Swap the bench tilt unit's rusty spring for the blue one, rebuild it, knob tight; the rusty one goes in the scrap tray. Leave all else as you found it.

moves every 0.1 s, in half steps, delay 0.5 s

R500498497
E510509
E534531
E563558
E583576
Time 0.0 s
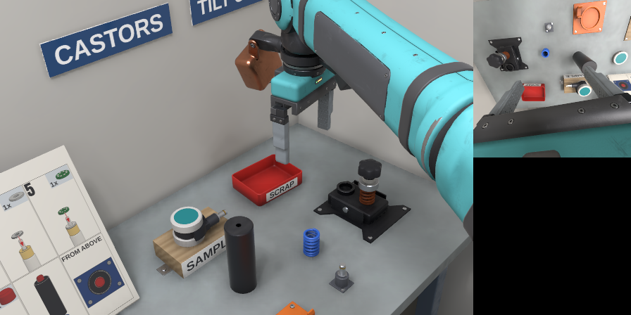C534 R522612429500600500438500422110

E581574
E557552
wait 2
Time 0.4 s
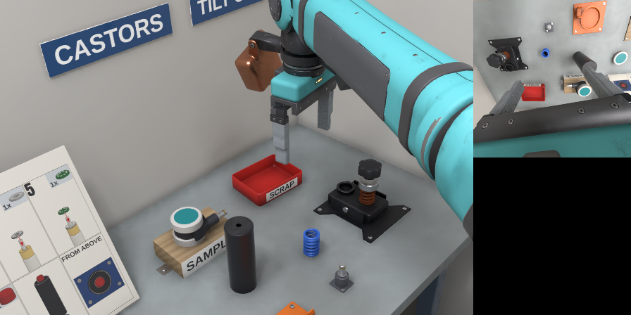C534 R522612429500600500438500422110

hold
hold
hold
hold
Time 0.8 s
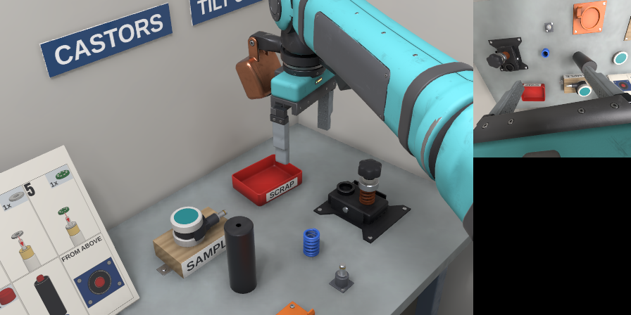C534 R522612429500600500438500422110

R508494504500522500500
R517492512500548500500
R530492524500586500500
R539492532500614500465
R544494538501636498500
R547494539501644498500
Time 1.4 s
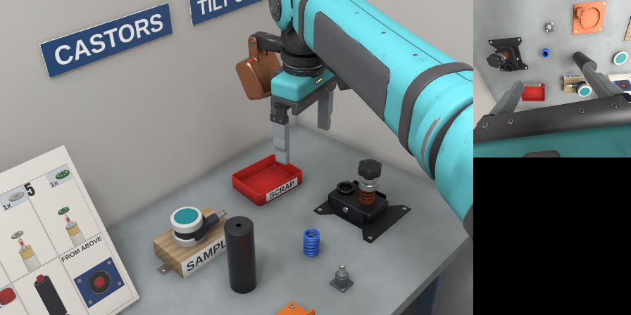C534 R522612429500600500438500422110

R548496540501646498500
R548496541500646500500
R549498541500646500500
R549498540502648499500
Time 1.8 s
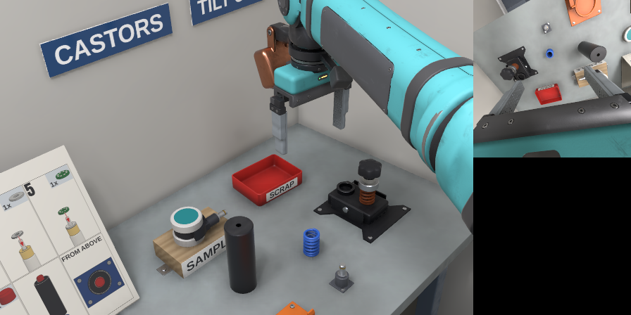C534 R527611434500600500408500460094

R551500542502648499500
R549500542501648499500
R549504542500646500500
R548512542498646499500
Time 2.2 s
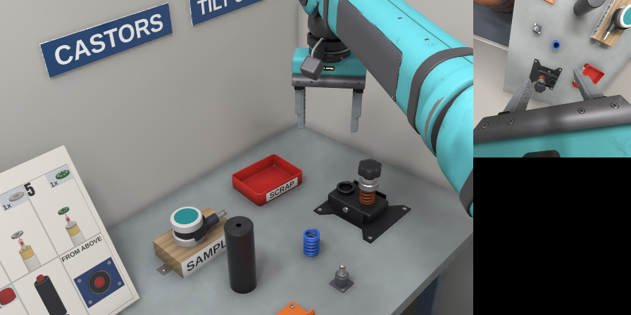C534 R535611441500600500409500542075

R547522541498646500500
R549532541500646500500
R549554542500646500500
R547576539500642500500
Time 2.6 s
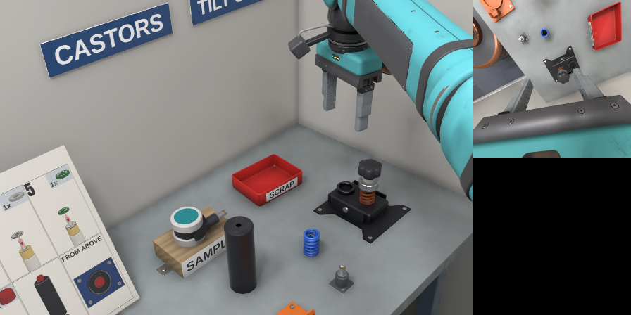C534 R542611447500600500461500592075

R540602532499622498500
R530618523498592499500
R519606511501556498500
R509578504502528501500
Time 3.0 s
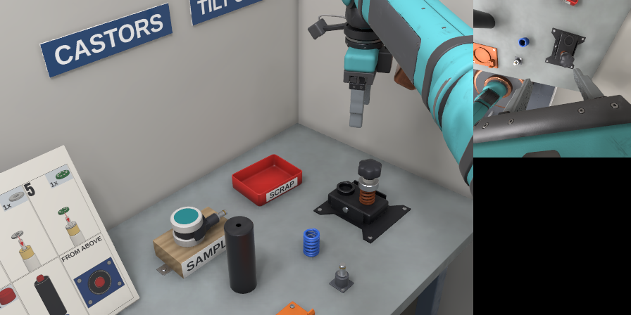C534 R550614455500600500543501590075

R503542499
R501516498500502500500
R501502498
hold
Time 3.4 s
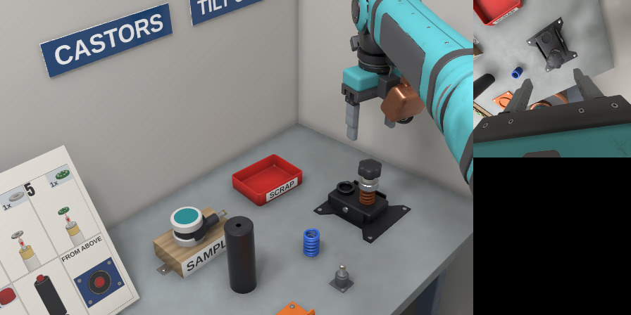C534 R557630461500600499592500539075

hold
hold
hold
R499494496
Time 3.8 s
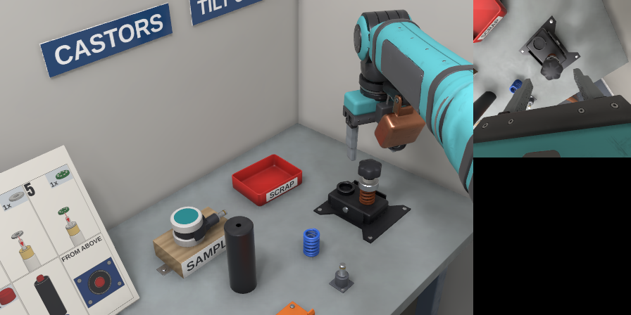C534 R558641462500600500596501527075

hold
hold
R501496496
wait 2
R500512500500500500485
R499530504
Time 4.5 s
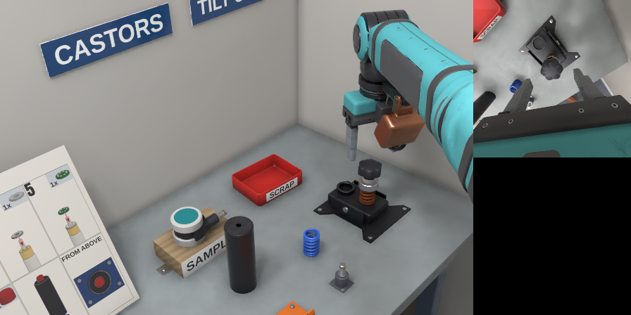C534 R558640462500600500596500527075

R499548504
R499554502
R501550498
R501540496
R501526496
hold
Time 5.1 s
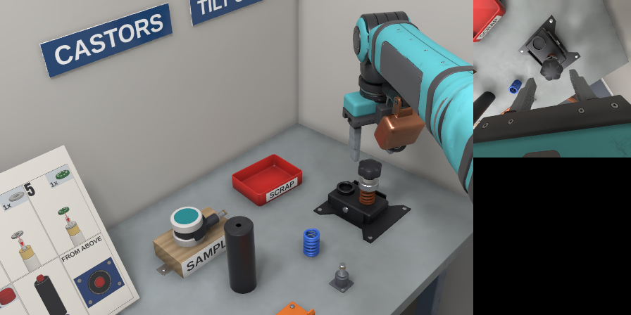C534 R558643462500600500596500527060

hold
hold
R501496498500500500473
hold
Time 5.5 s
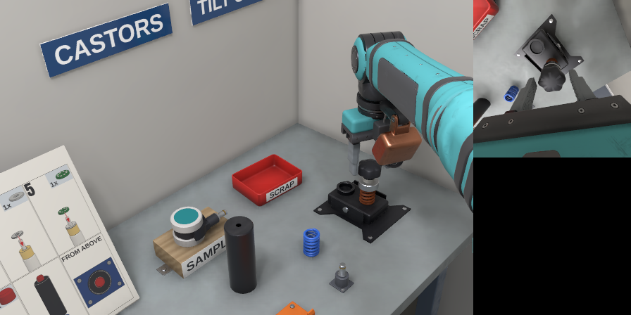C534 R558651462500600499596500527060

hold
hold
hold
hold
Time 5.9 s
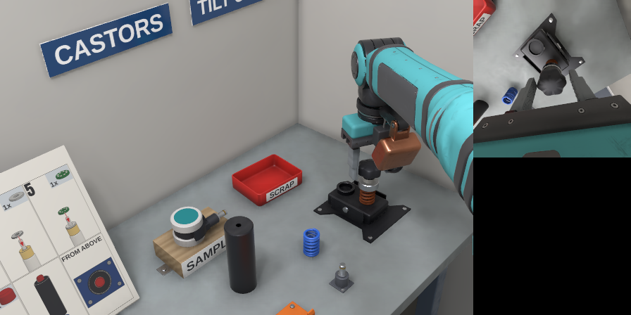C534 R558653462500600499596500527060

R501496498502456501500
R501496498502410501500
R501496498502370501500
R501496498500358500500
R501496498500356500500
R502496499500358500500
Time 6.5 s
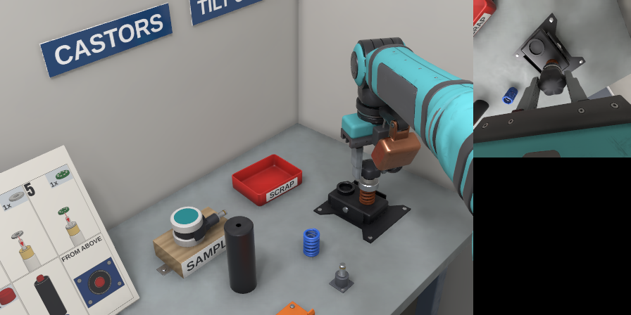C534 R558653462500600499596500527045

R502496499500358500500
R501496497500358500500
R502496498500358500500
R502496498500358500500
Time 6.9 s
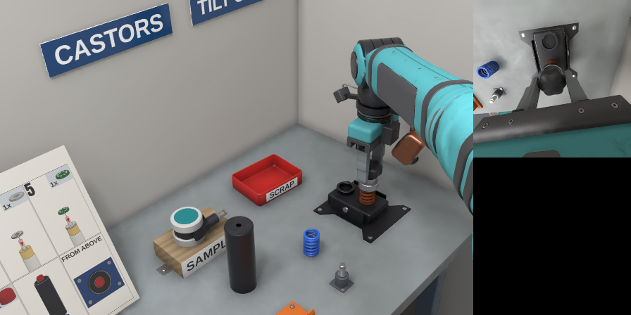C534 R558653462500600499557500582045

R501496498500358500500
R501496498500358500500
R501496498500358500500
R502496499500358500500
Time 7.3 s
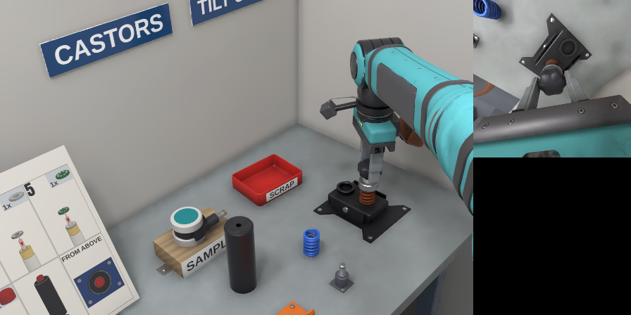C534 R558653462500600500479500598045

R502496499500358500500
R501496498500358500500
R502496498500358500500
R502496498500358500500
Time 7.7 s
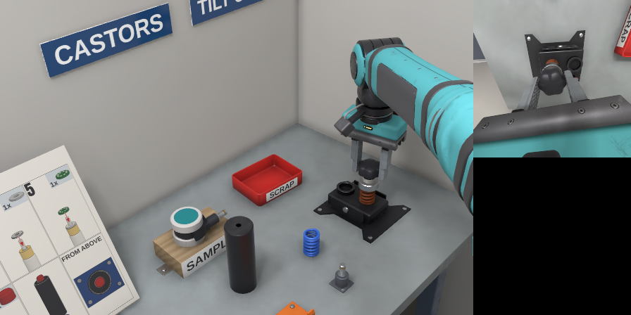C534 R558652462500600500410500543045

R501496498500358500500
R501496498500358500500
R501496499500358500500
R502496499500358500500
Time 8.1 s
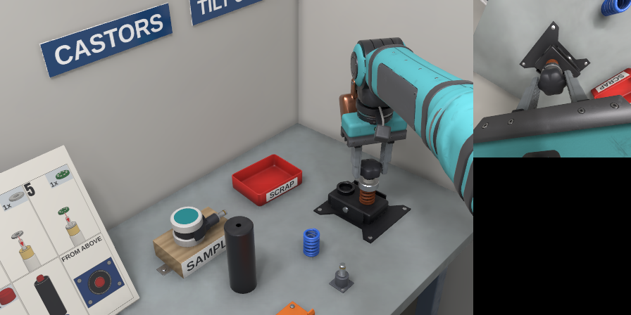C534 R558652462500600500407500464045

R501496497500356500500
R502496498500356500500
R502496498500358500500
R502496499500358500500
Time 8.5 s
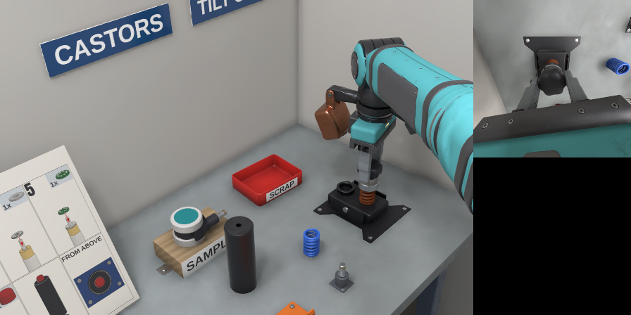C534 R558652462500600500462500407045

R501496498500358500500
R501496498500358500500
R501496499500378500500
R502496499500422500500
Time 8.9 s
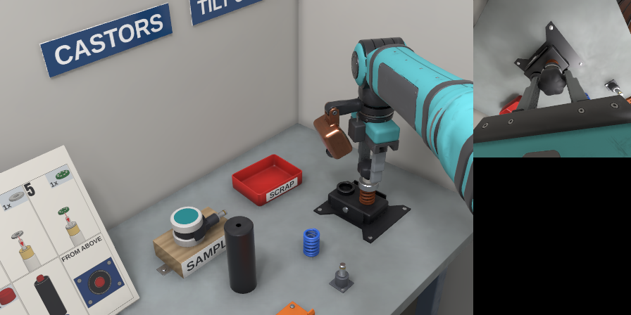C534 R558652462499600500542500409045

R501496497500464500500
hold
hold
hold
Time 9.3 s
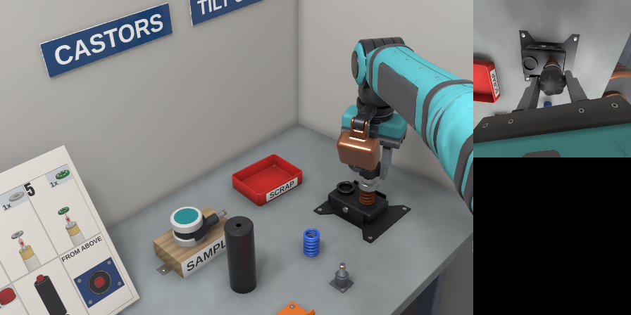C534 R558652462500600500591500459045

R502496498500546500510
R502496498500590500500
R502496498500630500500
R499498498500640500500
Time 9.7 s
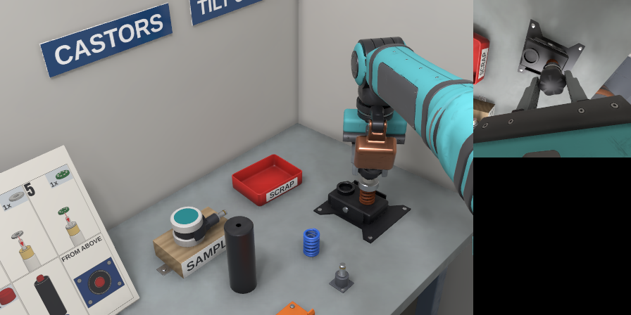C534 R558652462500600500598500482045

R501498497500642500500
R500498497500642500500
R501498496500642500500
R500496496500642500500
R501496496500642500500
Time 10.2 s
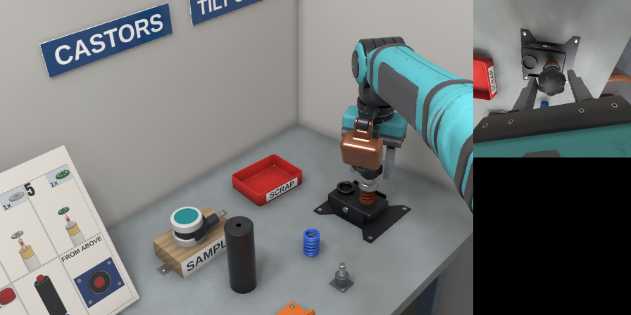C534 R558652462500600500585500447055

R500496498500642500500
R500498498502642500500
R499498498502642499500
R500496497502642499500
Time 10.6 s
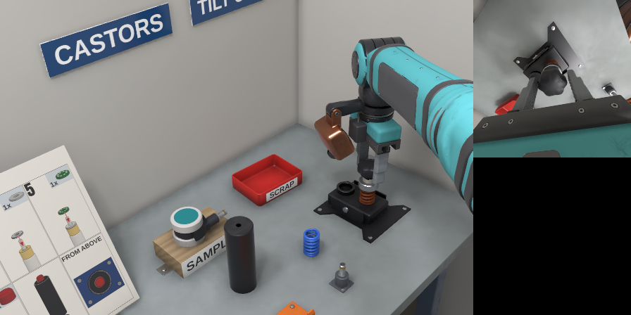C534 R558652462500600500519500402055

R500496497500642500500
R501496498500642500500
R501498498500642500500
R500498498500642500500
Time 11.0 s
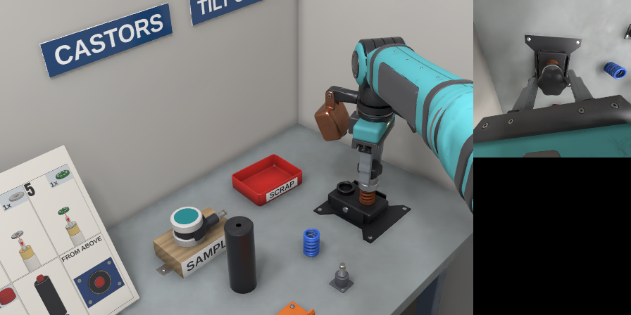C534 R558652462500600500442499419055

R500498496500642500500
R499496496500642500500
R501496497500642500500
R500496497500642500500
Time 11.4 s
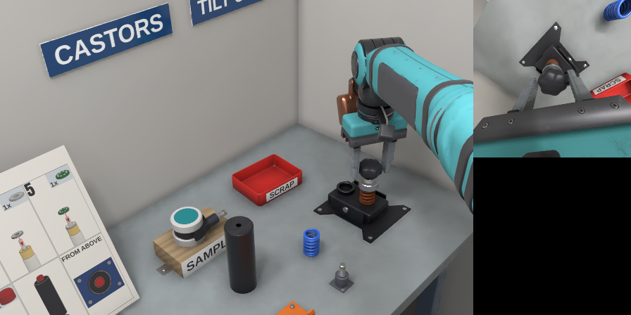C534 R558652462500600500401500487055

R501498498500642500500
R499498497498642499500
R501496498498642499500
R500496498500642500500
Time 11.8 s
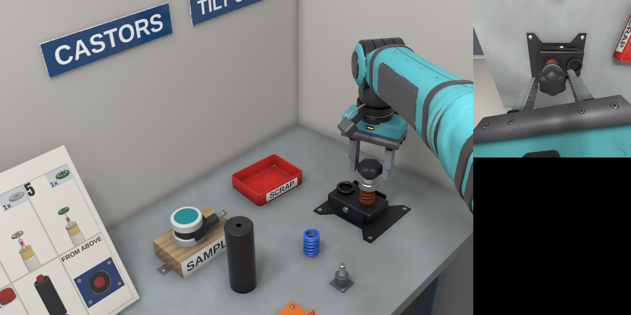C534 R558652462500600500429500571055

R500496498500642500500
R501496496500642500500
R501498497500642500500
R500498497500622500500
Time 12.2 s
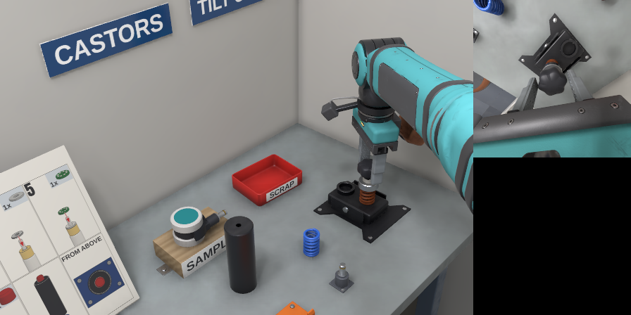C534 R558652462500600500503500600055

R500498497500578500500
R499496497500516500485
R501496498500446500500
R501496498500396500500
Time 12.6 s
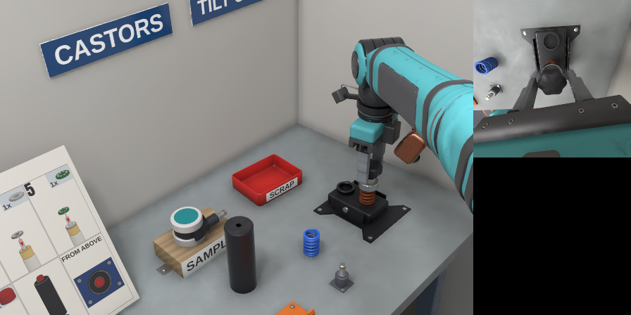C534 R558652462500600500568500573055

R501496498500368500500
R501496498500360500493
R500496497500358500500
R500496497500358500504
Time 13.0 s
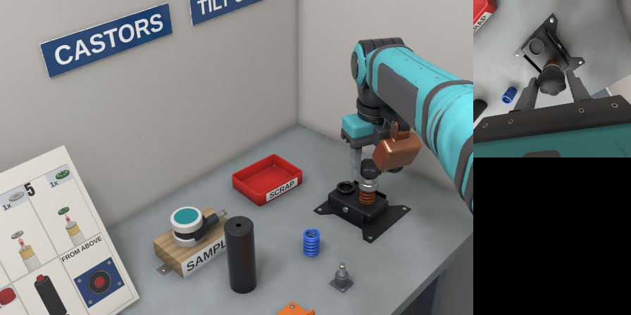C534 R558652462500600500596500529045

R501496497500358500500
R500496498500358500500
R500496496500358500500
R501496496500358500500
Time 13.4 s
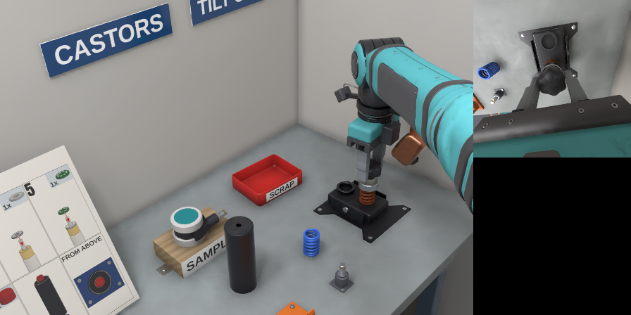C534 R558652462500600500559500581045

R500496496500358500500
R501496496500356500500
R500496497500356500500
R501496497500358500500
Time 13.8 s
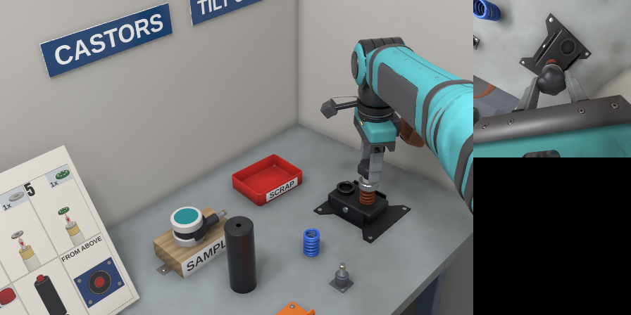C534 R558652462500600500472500596045

R500496496500358500500
R501496496500358500500
R500496496500358500500
R501496496500358500500
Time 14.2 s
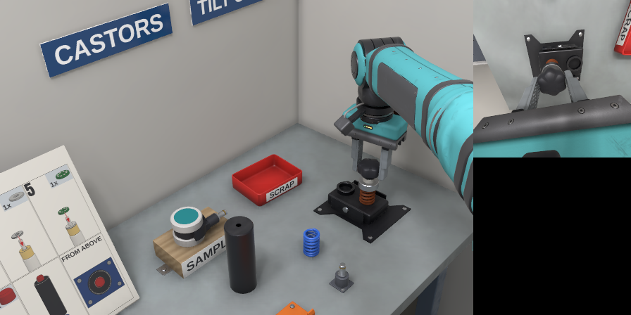C534 R558652462500600500416500554045

R502496496500358500500
R501496496500358500500
R502496496500358500500
R503496496500358500500
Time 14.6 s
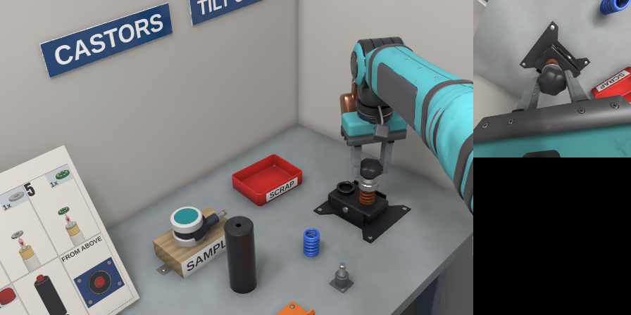C534 R558652462500600500406500465045

R501496497500358500500
R502496496500358500500
R502496496500358500500
R503496497500358500500
